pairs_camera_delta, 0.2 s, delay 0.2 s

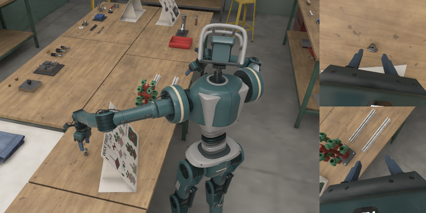R 205 -220 1972, -34 38 86, 82 -33 47, 69. L -420 215 1723, -2 80 60, 28 -57 77, 54. Base. Camera 1283, 1 -80 -60

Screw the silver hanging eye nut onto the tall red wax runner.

R: position x=+0 y=+0 z=+0 | L: position x=+0 y=+28 z=+21 rotation rx=-0.4 ry=-0.4 rz=-0.8
